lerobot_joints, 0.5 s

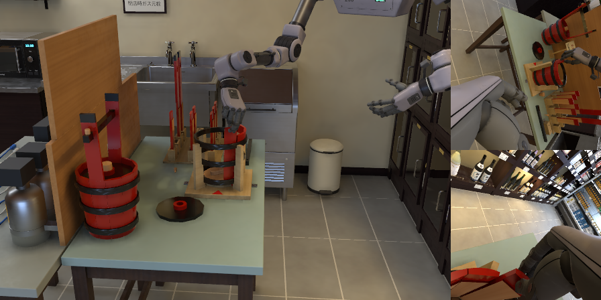R joints 32 2 64 28 -72 -71, 628 -225 250, 16 -15 -98, 45 89 -6, 3, tips 14 35 124, 21 53 126, 5 53 125, -12 43 56, -28 40 50. L joints -28 40 128 90 -60 55, 278 163 363, -30 -95 -8, -72 17 67, 96, tips 15 12 123, 26 -105 124, 5 -106 125, -16 -106 122, -40 -102 103. Torso joints 786. Base. Camera 1922 710 795, -75 -56 -37, -60 80 0
{"right_j1.pos": 32.4, "right_j2.pos": 1.8, "right_j3.pos": 63.9, "right_j4.pos": 27.8, "right_j5.pos": -72.3, "right_j6.pos": -70.9, "right_grip.pos": 3, "right_thumb_x.pos": 14.2, "right_thumb_y.pos": 35.2, "right_thumb_z.pos": 124.0, "right_index_x.pos": 20.9, "right_index_y.pos": 53.0, "right_index_z.pos": 126.1, "right_middle_x.pos": 5.0, "right_middle_y.pos": 53.3, "right_middle_z.pos": 124.9, "right_ring_x.pos": -11.8, "right_ring_y.pos": 43.3, "right_ring_z.pos": 55.8, "right_little_x.pos": -27.8, "right_little_y.pos": 40.3, "right_little_z.pos": 50.3, "left_j1.pos": -27.9, "left_j2.pos": 39.9, "left_j3.pos": 127.9, "left_j4.pos": 89.7, "left_j5.pos": -60.1, "left_j6.pos": 55.0, "left_grip.pos": 100, "left_thumb_x.pos": 15.1, "left_thumb_y.pos": 12.0, "left_thumb_z.pos": 123.1, "left_index_x.pos": 25.9, "left_index_y.pos": -105.5, "left_index_z.pos": 124.4, "left_middle_x.pos": 5.0, "left_middle_y.pos": -106.2, "left_middle_z.pos": 125.3, "left_ring_x.pos": -16.1, "left_ring_y.pos": -106.3, "left_ring_z.pos": 121.7, "left_little_x.pos": -39.7, "left_little_y.pos": -102.1, "left_little_z.pos": 103.2, "t1.pos": 785.8, "forward.pos": 0.0, "left.pos": 0.0, "turn_left.pos": 0.0}

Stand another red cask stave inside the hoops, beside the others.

{"right_j1.pos": 31.4, "right_j2.pos": 2.5, "right_j3.pos": 63.4, "right_j4.pos": 30.1, "right_j5.pos": -70.1, "right_j6.pos": -72.4, "right_grip.pos": 0, "right_thumb_x.pos": 21.5, "right_thumb_y.pos": 74.0, "right_thumb_z.pos": 103.9, "right_index_x.pos": 18.9, "right_index_y.pos": 29.7, "right_index_z.pos": 114.7, "right_middle_x.pos": 5.0, "right_middle_y.pos": 37.1, "right_middle_z.pos": 114.4, "right_ring_x.pos": -11.7, "right_ring_y.pos": 43.4, "right_ring_z.pos": 55.8, "right_little_x.pos": -27.5, "right_little_y.pos": 39.9, "right_little_z.pos": 50.7, "left_j1.pos": -27.9, "left_j2.pos": 39.9, "left_j3.pos": 127.9, "left_j4.pos": 89.7, "left_j5.pos": -60.1, "left_j6.pos": 55.0, "left_grip.pos": 100, "left_thumb_x.pos": 15.0, "left_thumb_y.pos": 12.0, "left_thumb_z.pos": 123.1, "left_index_x.pos": 25.9, "left_index_y.pos": -105.4, "left_index_z.pos": 124.4, "left_middle_x.pos": 5.0, "left_middle_y.pos": -106.2, "left_middle_z.pos": 125.3, "left_ring_x.pos": -16.1, "left_ring_y.pos": -106.3, "left_ring_z.pos": 121.7, "left_little_x.pos": -39.7, "left_little_y.pos": -102.0, "left_little_z.pos": 103.2, "t1.pos": 785.8, "forward.pos": 0.1, "left.pos": 0.1, "turn_left.pos": 0.0}
